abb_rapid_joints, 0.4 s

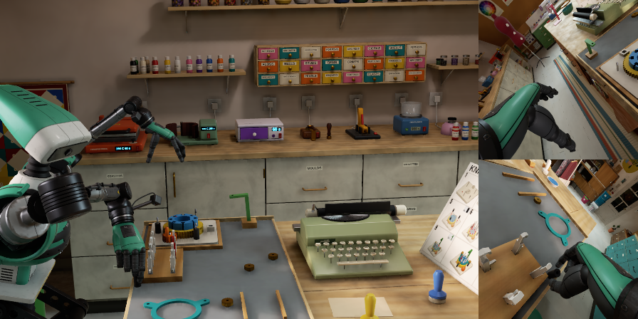R joints 143 49 -119 141 93 -106 152, 363 -207 43, 0 0 -100, 35 -94 0, 15, tips 15 26 124, 15 68 125, 6 43 74, -10 40 66, -21 39 60. L joints 113 99 -63 115 94 -88 17, 418 431 200, 0 -1 -100, -100 0 0, 96, tips 15 12 123, 21 -106 124, 4 -106 125, -13 -107 122, -28 -104 102. Torso joints 168. Base. Camera 527 -1713 701, 7 97 -23, 100 -8 -2
T_ROB_R: MoveAbsJ [143.2,49.0,-118.6,140.9,92.5,-106.3,152.3], vmax, fine, tool0;
T_ROB_R: g_MoveTo 14.6;
T_ROB_R: Set_thumb [15.0,26.1,123.8];
T_ROB_R: Set_index [15.3,68.1,125.1];
T_ROB_R: Set_middle [6.5,43.4,74.0];
T_ROB_R: Set_ring [-9.7,40.3,66.0];
T_ROB_R: Set_little [-21.0,38.8,59.5];
T_ROB_L: MoveAbsJ [112.9,99.1,-63.1,114.9,94.2,-88.3,17.1], vmax, fine, tool0;
T_ROB_L: g_MoveTo 96.0;
T_ROB_L: Set_thumb [15.1,12.0,123.1];
T_ROB_L: Set_index [21.1,-105.7,124.2];
T_ROB_L: Set_middle [4.0,-106.2,125.3];
T_ROB_L: Set_ring [-12.5,-106.9,121.6];
T_ROB_L: Set_little [-28.1,-104.4,102.2];
Set_torso [167.9];
Set_base [0.0,0.0,0.0];

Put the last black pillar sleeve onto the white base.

T_ROB_R: g_MoveTo 0.0;
T_ROB_R: Set_thumb [16.0,36.7,123.0];
T_ROB_R: Set_index [16.6,57.1,123.4];
T_ROB_R: Set_middle [6.4,43.4,73.9];
T_ROB_R: Set_ring [-9.7,40.4,65.0];
T_ROB_R: Set_little [-20.9,39.5,58.7];
Set_base [0.0,0.1,0.0];
